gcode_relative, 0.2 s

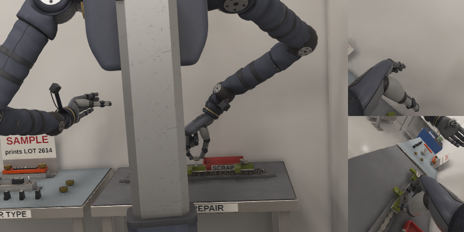R 404 -135 82, 0 0 -100, -5 100 0, 10, tips 15 29 124, 16 64 125, 7 45 63, -10 42 56, -22 42 51. L 457 159 277, 39 -92 6, -91 -40 -11, 96, tips 15 12 123, 21 -106 124, 4 -106 125, -13 -107 122, -28 -104 102. Camera -1419 22 527, 98 -5 -17, -6 -100 -6

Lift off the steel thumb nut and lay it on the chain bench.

T1 G91 G1 X-34.2 Y-7.1 Z-1.3 A-0.1 B0.0 C-3.6 S0.0
